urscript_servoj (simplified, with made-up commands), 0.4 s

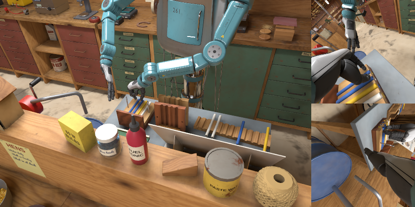R joints 29 57 -68 92 15 -17 -33, 473 -320 73, 73 -33 -60, 17 94 -31, 27, tips 55 104 74, 27 143 97, 4 148 108. L joints 44 2 -71 61 62 -48 -28, 402 -99 64, -8 -1 -100, -25 97 1, 9, tips 15 -30 124, 15 -63 126, 7 -45 65. Torso joints 504. Base. Camera 1099 591 835, -59 -49 -64, -59 80 -6
right: servoj([0.5130, 0.9945, -1.1892, 1.6138, 0.2654, -0.3011, -0.5734])
right: rq_move(183)
right: set_thumb([0.055, 0.104, 0.074])
right: set_index([0.027, 0.143, 0.097])
right: set_middle([0.004, 0.148, 0.108])
left: servoj([0.7623, 0.0277, -1.2327, 1.0689, 1.0778, -0.8358, -0.4852])
left: rq_move(232)
left: set_thumb([0.015, -0.030, 0.124])
left: set_index([0.015, -0.063, 0.126])
left: set_middle([0.007, -0.045, 0.065])
set_torso([0.504])
set_base([0.000, 0.000, 0.0000])

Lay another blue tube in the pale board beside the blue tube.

right: rq_move(182)
right: set_middle([0.004, 0.153, 0.102])
left: servoj([0.7724, 0.0423, -1.2298, 1.1159, 1.0649, -0.8616, -0.4485])
left: rq_move(231)
left: set_thumb([0.015, -0.029, 0.124])
left: set_index([0.015, -0.062, 0.126])
left: set_middle([0.007, -0.044, 0.066])
